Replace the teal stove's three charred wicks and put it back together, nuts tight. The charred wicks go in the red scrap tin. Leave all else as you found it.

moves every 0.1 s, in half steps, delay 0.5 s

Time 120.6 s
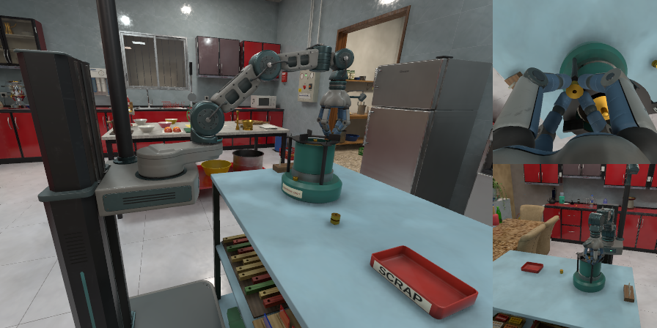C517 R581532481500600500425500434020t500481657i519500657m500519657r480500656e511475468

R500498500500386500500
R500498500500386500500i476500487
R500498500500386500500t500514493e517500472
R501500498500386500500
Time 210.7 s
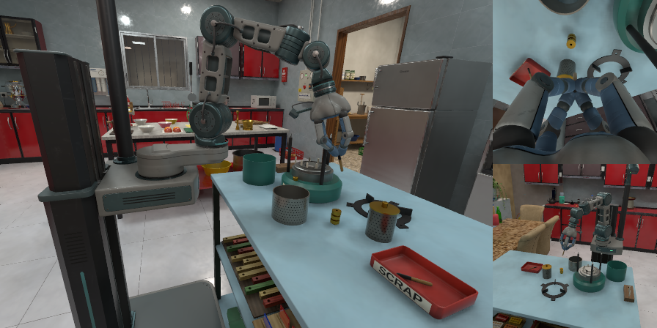C517 R564538409532594484588478543002t500489656i511500657m500510657r490500657e480454440

R539552408495504482500
R537552407495504482500
R536550409494504484500
R534546419496504485500
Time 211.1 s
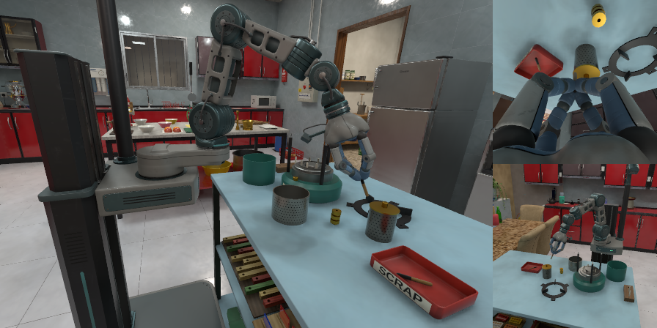C517 R572548390542588479586469541002t500489656i511500657m500510657r490500657e489456429

R528540432496504485500
R521528453496502489500
R513516471
R509508491500500496500
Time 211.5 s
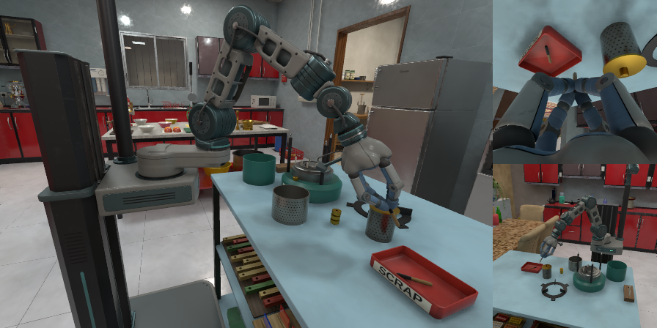C517 R580559370551582474583461539002t500489656i511500657m500510657r490500657e499462415

hold
Rm501480487
Rm501480487
Rm501480487
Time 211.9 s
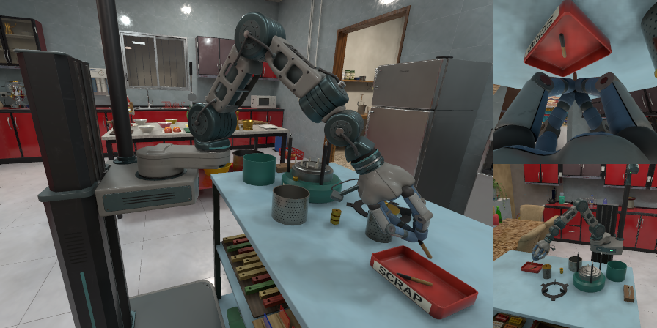C517 R585566357556577471581456539002t500489656i511500657m500510657r490500657e505468406

R500504500m501481488
R500510500m501481488
R500522500m501481488
R500534500m501481488
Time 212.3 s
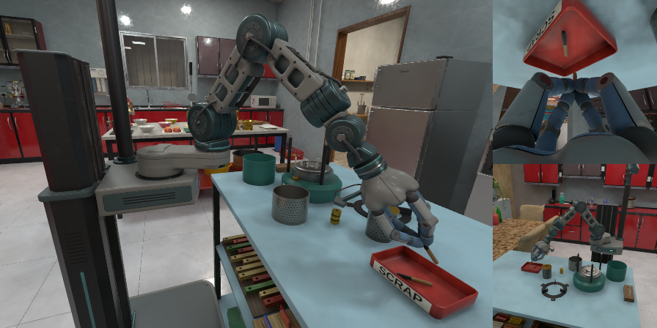C517 R586566356558576471580454538002t500489656i511500656m500510657r490500657e505468406

R500538500m502481488
R500530500m502481488
R500522500m502481488
R500518500m502481488
